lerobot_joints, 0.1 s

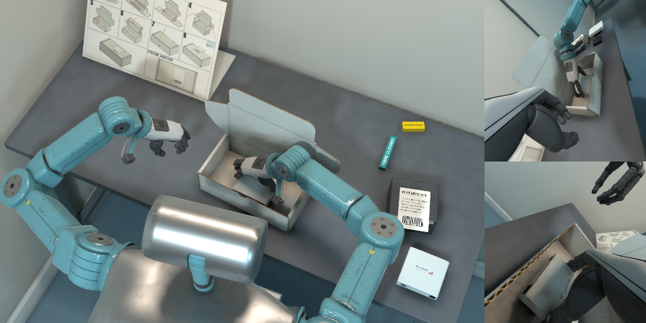R joints 88 13 -91 79 82 -46 -20, 543 64 827, 14 -2 -99, 14 99 0, 96, tips 15 -13 123, 22 106 124, 4 102 125. L joints 55 63 -25 121 82 -81 -6, 473 268 970, 7 6 -100, -64 77 0, 26, tips 15 -26 124, 21 -67 125, 4 -67 125. Torso joints 230. Base. Camera -331 -269 2454, 48 21 -85, 37 -93 -1
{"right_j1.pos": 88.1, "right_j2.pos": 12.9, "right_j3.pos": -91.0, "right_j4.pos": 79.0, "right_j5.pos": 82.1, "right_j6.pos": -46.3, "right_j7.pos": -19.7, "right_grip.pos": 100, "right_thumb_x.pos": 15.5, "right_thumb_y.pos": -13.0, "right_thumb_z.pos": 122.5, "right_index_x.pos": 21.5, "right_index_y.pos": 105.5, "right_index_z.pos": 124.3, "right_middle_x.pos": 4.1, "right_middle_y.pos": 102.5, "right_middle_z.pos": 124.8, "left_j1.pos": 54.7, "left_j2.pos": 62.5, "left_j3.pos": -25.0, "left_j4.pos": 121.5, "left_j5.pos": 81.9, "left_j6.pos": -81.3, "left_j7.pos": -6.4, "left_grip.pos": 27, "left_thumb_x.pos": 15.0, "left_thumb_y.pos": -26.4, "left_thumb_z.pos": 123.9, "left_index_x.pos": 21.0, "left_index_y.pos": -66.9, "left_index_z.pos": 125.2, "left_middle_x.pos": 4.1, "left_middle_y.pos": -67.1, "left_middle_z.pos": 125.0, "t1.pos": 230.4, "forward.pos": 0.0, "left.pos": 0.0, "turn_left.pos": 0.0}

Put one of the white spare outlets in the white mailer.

{"right_j1.pos": 87.4, "right_j2.pos": 12.9, "right_j3.pos": -91.8, "right_j4.pos": 78.7, "right_j5.pos": 81.7, "right_j6.pos": -45.1, "right_j7.pos": -20.0, "right_grip.pos": 91, "right_thumb_x.pos": 15.5, "right_thumb_y.pos": -8.0, "right_thumb_z.pos": 123.5, "right_index_x.pos": 21.5, "right_index_y.pos": 103.5, "right_index_z.pos": 125.3, "right_middle_x.pos": 4.3, "right_middle_y.pos": 101.9, "right_middle_z.pos": 125.1, "left_j1.pos": 54.6, "left_j2.pos": 62.5, "left_j3.pos": -25.1, "left_j4.pos": 121.4, "left_j5.pos": 81.9, "left_j6.pos": -81.2, "left_j7.pos": -6.4, "left_grip.pos": 27, "left_thumb_x.pos": 14.6, "left_thumb_y.pos": -26.0, "left_thumb_z.pos": 123.8, "left_index_x.pos": 20.9, "left_index_y.pos": -66.9, "left_index_z.pos": 125.1, "left_middle_x.pos": 4.2, "left_middle_y.pos": -67.2, "left_middle_z.pos": 125.0, "t1.pos": 230.7, "forward.pos": -0.1, "left.pos": 0.1, "turn_left.pos": 0.0}
